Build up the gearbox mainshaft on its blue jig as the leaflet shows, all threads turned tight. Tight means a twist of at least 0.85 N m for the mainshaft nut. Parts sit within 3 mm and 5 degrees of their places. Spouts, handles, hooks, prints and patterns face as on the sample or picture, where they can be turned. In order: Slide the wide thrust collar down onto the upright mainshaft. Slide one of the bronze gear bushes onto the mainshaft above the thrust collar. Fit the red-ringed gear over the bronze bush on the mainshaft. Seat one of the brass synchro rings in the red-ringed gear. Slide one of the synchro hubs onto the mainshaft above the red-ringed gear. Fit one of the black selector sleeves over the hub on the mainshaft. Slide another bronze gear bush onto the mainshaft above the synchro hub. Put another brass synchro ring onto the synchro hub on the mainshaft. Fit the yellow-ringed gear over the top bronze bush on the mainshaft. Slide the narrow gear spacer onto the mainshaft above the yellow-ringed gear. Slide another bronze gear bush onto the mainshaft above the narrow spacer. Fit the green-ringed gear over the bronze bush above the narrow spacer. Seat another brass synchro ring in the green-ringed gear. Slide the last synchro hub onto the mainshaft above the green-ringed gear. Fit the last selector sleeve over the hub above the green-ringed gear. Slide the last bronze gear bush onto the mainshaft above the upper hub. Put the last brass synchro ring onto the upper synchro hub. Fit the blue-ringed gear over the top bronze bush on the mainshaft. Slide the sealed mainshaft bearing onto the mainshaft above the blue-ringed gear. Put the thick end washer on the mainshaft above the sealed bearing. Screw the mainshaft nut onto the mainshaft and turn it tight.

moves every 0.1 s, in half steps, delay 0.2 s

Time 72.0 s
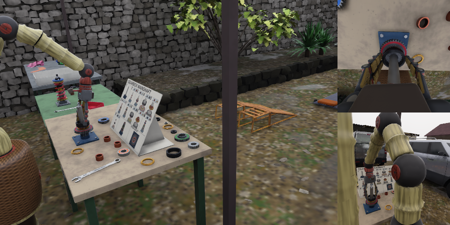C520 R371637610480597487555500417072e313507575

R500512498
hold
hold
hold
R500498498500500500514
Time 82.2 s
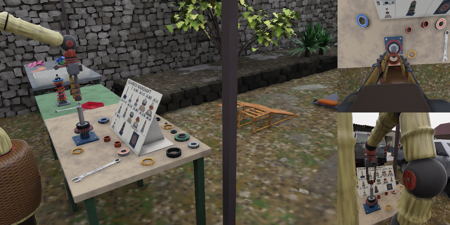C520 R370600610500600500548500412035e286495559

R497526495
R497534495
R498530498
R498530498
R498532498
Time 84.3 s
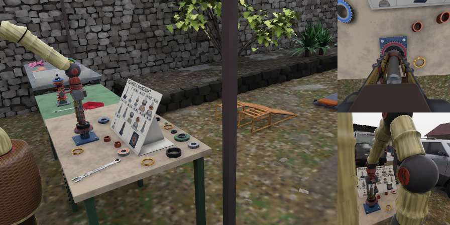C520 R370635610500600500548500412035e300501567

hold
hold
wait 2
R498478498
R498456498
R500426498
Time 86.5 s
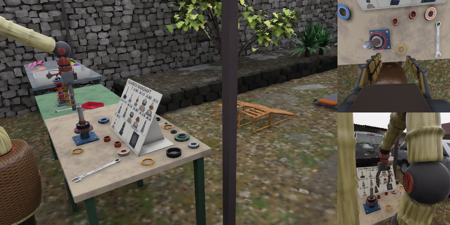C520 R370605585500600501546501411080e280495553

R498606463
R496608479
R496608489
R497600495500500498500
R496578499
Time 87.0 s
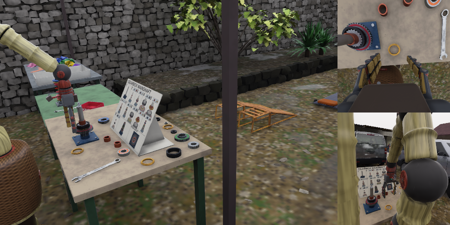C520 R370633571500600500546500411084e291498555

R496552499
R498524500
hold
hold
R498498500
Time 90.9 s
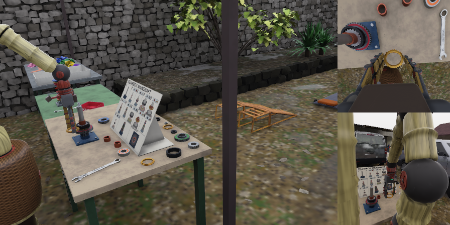C520 R370627571501600500546500411063e287497554

R499404543
R500426569
R499448590
R500470604
R500484606
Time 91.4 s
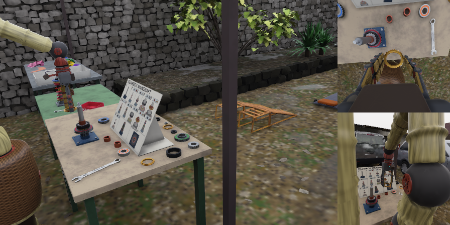C520 R370603579501600500546499411063e277494552

R499490602
R497496591
R497508563
R499520533
R500516508
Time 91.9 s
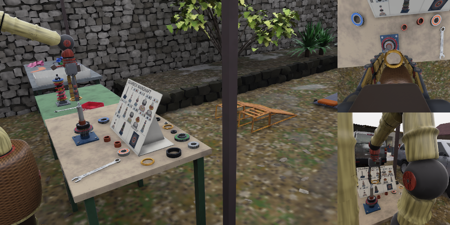C520 R370599603500600499546499411063e284495557

hold
R498498498
hold
hold
R500514498
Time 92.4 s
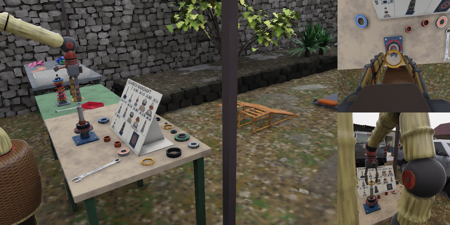C520 R370602610500600500546500411063e286495559

R500532498
R500556498
R500568498
R500580498
R498584498
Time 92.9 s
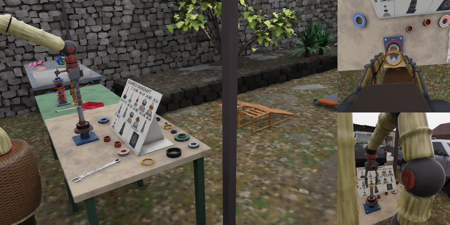C520 R370607610500600500546500411063e289496560

R498582498
R497574497
R497556495
R498538498
R500522498
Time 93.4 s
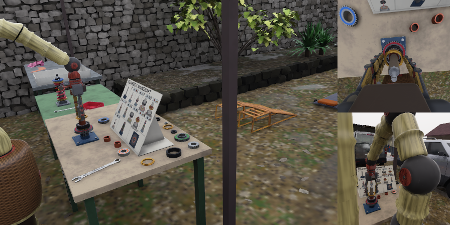C520 R370630610499600500546500411063e298500566

R498518498
hold
hold
R498500498
hold
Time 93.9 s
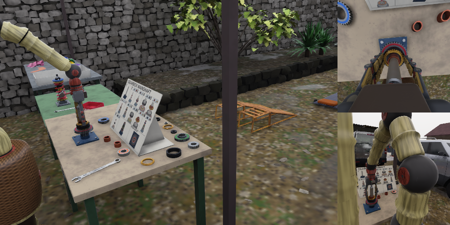C520 R370637610500600500546500411063e301502568

hold
R498500498500502500514
hold
hold
hold
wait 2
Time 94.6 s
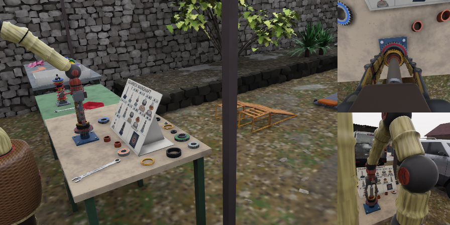C520 R370637610500600500545500411066e301502568

hold
hold
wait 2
R500480498
R500458498
R500430498
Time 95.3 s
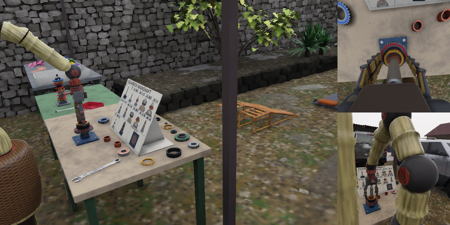C520 R370637610500600500545500411077e301502568

R498410498
R498394498
R500390498
R500388498
R500388498
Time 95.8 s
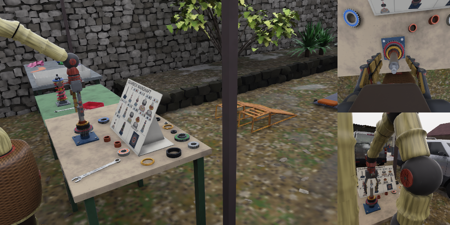C520 R370620610501600500545500411077e293498563

R497388493
R492388488500500500535
R481394475
R469400463
R457410450
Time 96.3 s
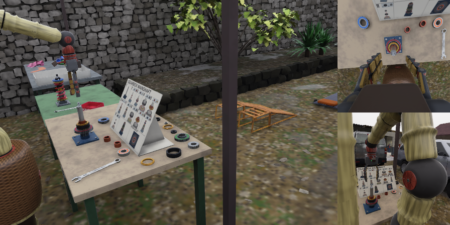C520 R369592609501600500545500411077e283494557

R449420440
R448430438500502502500
R449438440
R461454453
R474470468
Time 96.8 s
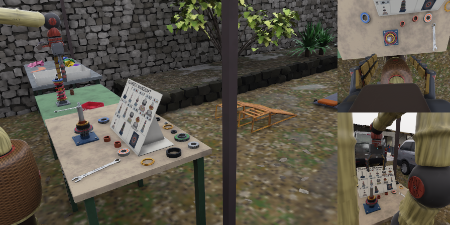C520 R359570597501600501545500411108e267493547

R487484483
R496494491
hold
hold
hold
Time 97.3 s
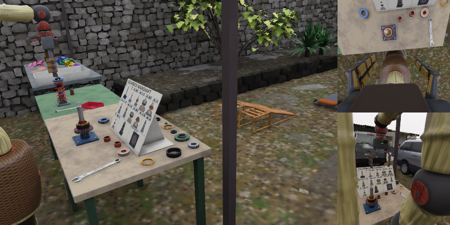C520 R353564590500600500544500410112e259494544

B500498500
B500494500
B499487501
B498480501
B498473501
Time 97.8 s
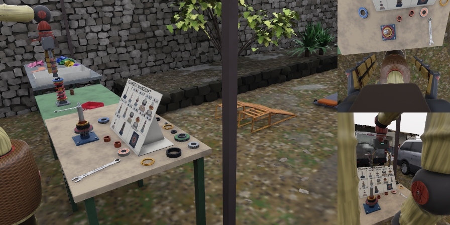C520 R353564589500600500544500410112e260494543

B498466502
B498459502
B497453502
B497448502
B496443503
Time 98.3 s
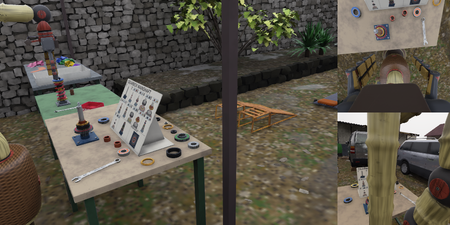C520 R360564574500600500545500411112e265494530

B496439504
B496435504
B496431503
B495428503
B495426504
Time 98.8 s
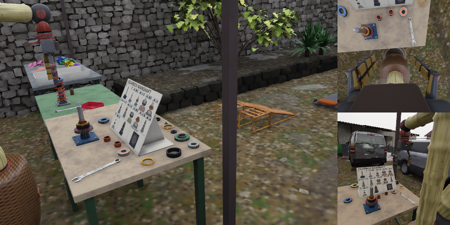C520 R371564547500600500546500411112e277494503

B495425504
B495425504
B495425504
B496426504
B496427503
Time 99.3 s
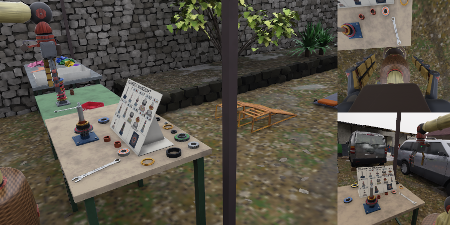C520 R385564513500600500547500412112e292494468

B496430503
B495433503
B496436503
B496440503
B497445503
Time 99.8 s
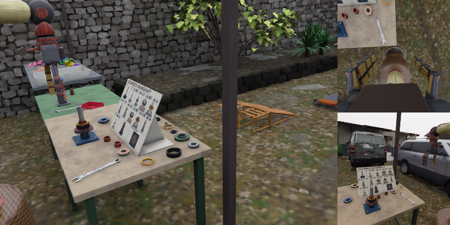C520 R400564482500600500548500412112e307494435

B497450503
B497456502
B497462502
B498469502
B498476501
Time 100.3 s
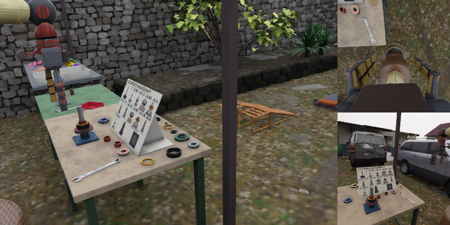C520 R410564459500600500549500413112e318494410

B499483501
B499490500
B501495500
B504495500
B509490501
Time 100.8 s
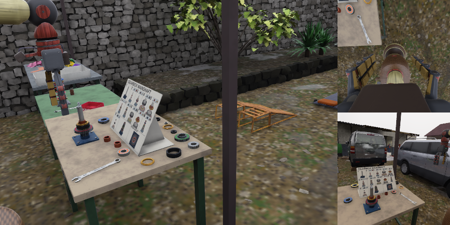C520 R414564450500600500549500413112e323494400

B515484500
B521477500
B526471500
B531466500
B536461500
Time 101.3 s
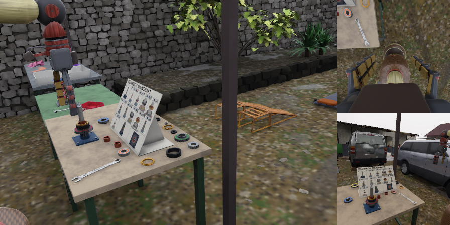C520 R423564447500600500549500413112e331494397

B540456500
B543452501
B546450500
B549447500
B550445500
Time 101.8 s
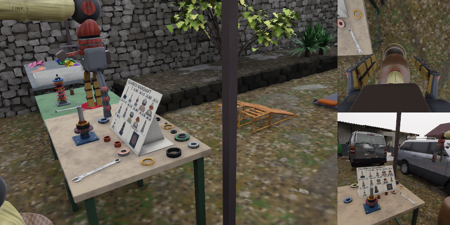C520 R451564438500600500549500413112e357494388

B551444501
B551444500
B551444500
B550445500
B549447500
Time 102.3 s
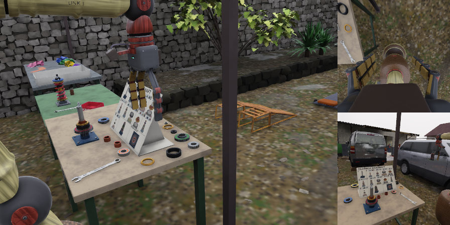C520 R487564426500600500549500413112e392494376

B546449500
B543453500
B539457501
R496496499 B535462500
B530466500
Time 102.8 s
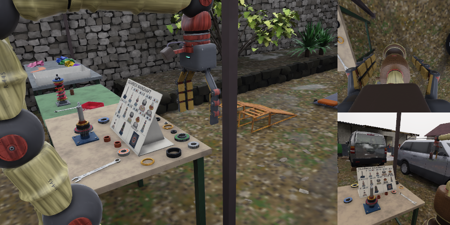C520 R520564415500600500549500413112e426494365

B526472500
B520478500
B515484500
B509490500
hold
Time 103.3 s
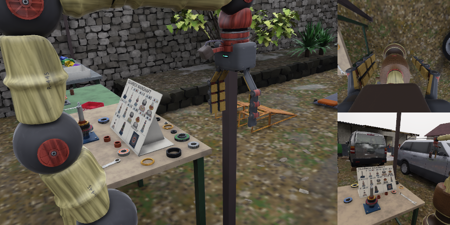C520 R539564409500600500549500413112e447494358

B502500500
B504501500
B508500500
B512500500
B515500500
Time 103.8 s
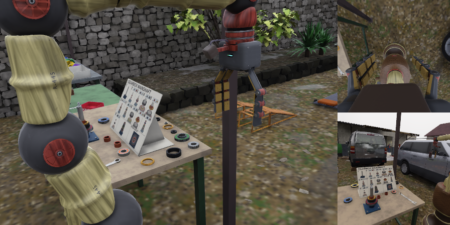C520 R541563409500600500549500413112e451494357

B518500500
B521499500
B525499500
B528500500
B531500500
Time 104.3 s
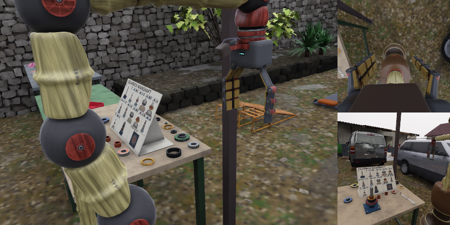C520 R548564413500600500549500413112e458494361

B533500500
B536499500
B539499500
B541499500
B543500500
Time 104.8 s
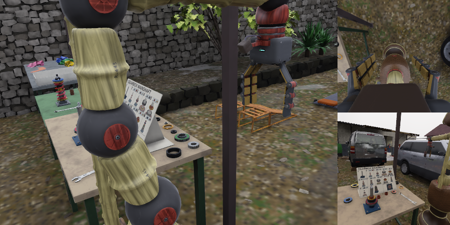C520 R564564421500600500549500413112e472494369

B546500500
B548500499
B549499499
B551499500
B553499500
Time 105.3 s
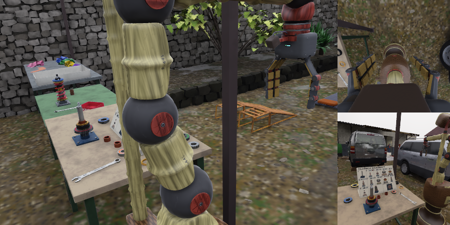C520 R584564432500600500549500413112e492494380

B554499500
B555499500
B556500500
B557500500
B558499500
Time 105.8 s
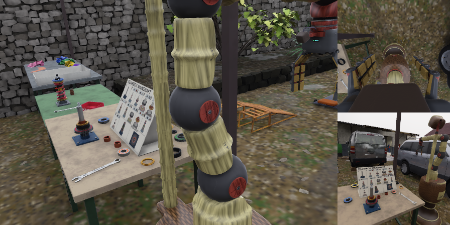C520 R608564445500600500549500413112e515494392

B558499500
B558499499
B558499499
B558499500
B558500500
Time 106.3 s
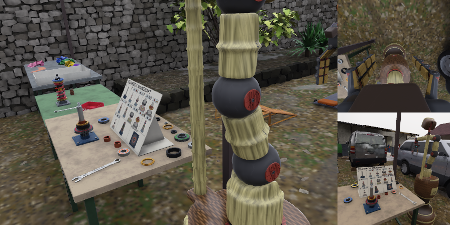C520 R634564459500600500549500413112e541494406

B557500500
B556499500
B555499500
B554499499
B553499499
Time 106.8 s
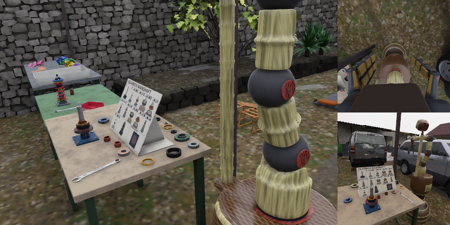C520 R657564471500600500549500413112e566494420

B551499500
B550500500
B548500500
B546499500
B543499500
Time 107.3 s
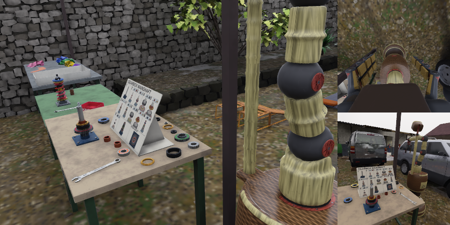C520 R683564485500600500549500413112e590494433

B541500500
B539500500
B536499500
B533499500
B531500500
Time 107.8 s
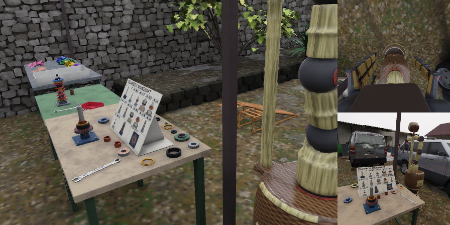C520 R701564495500600500549500413112e609494443

B528500500
B525500500
B521500500
B519500499
B515499499
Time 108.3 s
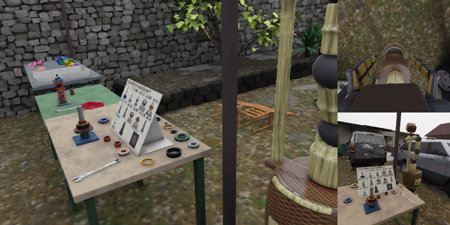C520 R714564502500600500549500413112e622494450

B512499500
B508500500
B506500500
hold
B503500503
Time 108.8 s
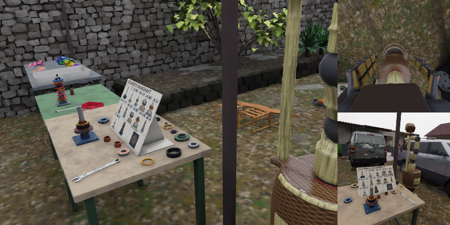C520 R720564504500600500549500413112e628494454

B505500507
B509500513
B513500518
B517501523
B521501528
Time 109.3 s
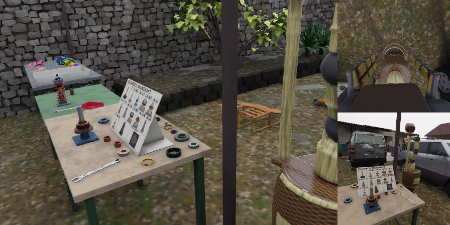C520 R721564508500600500551500414112e631494455

B525501533
B528501537
B532501541
B535501546
B538501550
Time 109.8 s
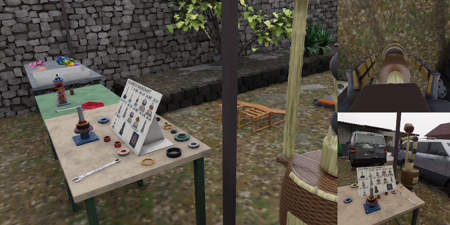C520 R725564524500600500560500420112e641494460

B541502554
B544503558
B546503561
B548503564
B550503566
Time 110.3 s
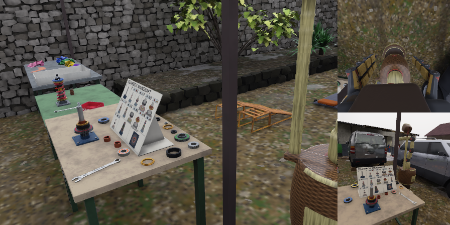C520 R729564547500600500573500431112e657494472

B552503569
B554503571
B555503573
B556504574
B557504575
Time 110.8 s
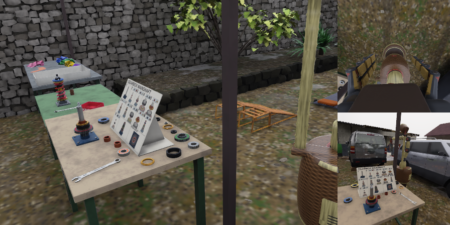C520 R725564585500600500588500452112e674494491

B558504576
B558504576
B557504576
B557504575
B556504575
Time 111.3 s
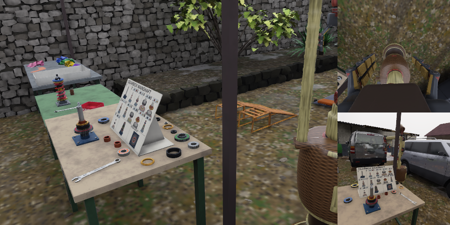C520 R712564621500600500597500477112e687494517

B556504574
B555504572
B554503570
B551503568
B549503566
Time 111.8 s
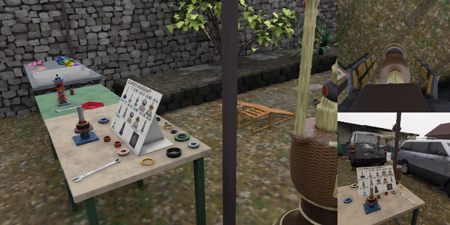C520 R692564649500600500600500501112e693494545

B547503563
B546503560
B543502556
B540502552
B537502549
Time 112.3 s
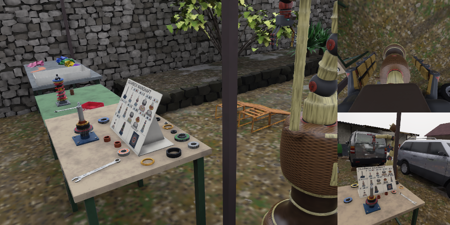C520 R665564673500600500597500526112e692494570

B534502545
B530501540
B527500535
B524500531
B520501527
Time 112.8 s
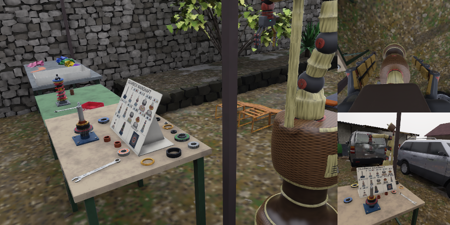C520 R645564684500600500591500541112e687494588

B516501522
B512500516
B508500511
B504500505
B502500503
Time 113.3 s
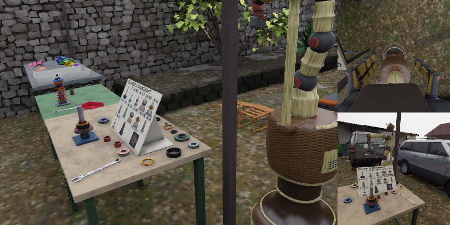C520 R634564689500600500588500548112e684494597

B504499506
B507497514
B512496522
B516495529
B520494535
